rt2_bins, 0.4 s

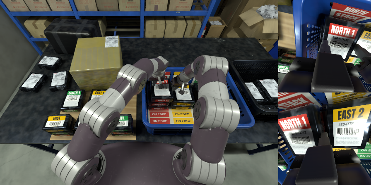R 558 -244 164, 20 17 -97, 4 -99 -16, 0. L 563 -99 218, 21 6 -98, 1 -100 -6, 0. Base. Head 0 55. Camera 16 -2 898, 57 0 -82, 0 -100 0

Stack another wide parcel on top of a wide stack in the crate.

0 128 137 128 127 128 128 255 128 127 133 128 128 128 255 128 128 128 128 128
